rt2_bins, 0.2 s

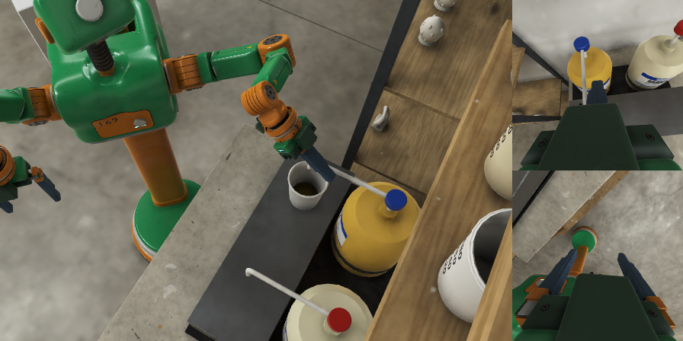R 337 -181 398, 0 0 -100, 0 -100 0, 80. L 422 404 362, 53 51 -68, 68 -74 -3, 0. Camera 784 145 1252, -42 12 -90, 27 96 0

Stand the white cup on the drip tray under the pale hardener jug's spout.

0 128 128 128 128 128 128 0 110 98 119 122 136 133 207
